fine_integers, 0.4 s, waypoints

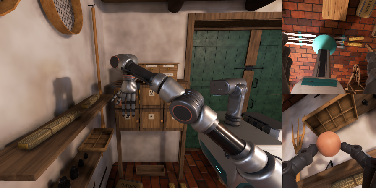R 677 -374 340, 45 2 -89, 37 91 21, 36, tips 0 -28 145, 23 90 139, 0 26 146, -23 90 139. L 568 -36 408, 0 0 -100, 0 -100 0, 126, tips 0 76 145, 23 -74 147, 0 -74 147, -23 -74 147. Base. Camera 498 593 633, 2 -97 -23, -100 -2 -1
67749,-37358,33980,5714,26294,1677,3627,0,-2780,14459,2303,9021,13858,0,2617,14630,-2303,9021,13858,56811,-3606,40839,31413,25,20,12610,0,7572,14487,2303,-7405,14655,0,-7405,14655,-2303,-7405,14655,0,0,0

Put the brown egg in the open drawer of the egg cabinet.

67752,-37293,43533,5716,26297,1671,2126,0,-2457,14371,2303,9056,13835,0,2153,14513,-2303,9056,13835,56819,-3620,50370,31409,17,19,12610,0,7572,14487,2303,-7405,14655,0,-7405,14655,-2303,-7405,14655,4,-7,-1
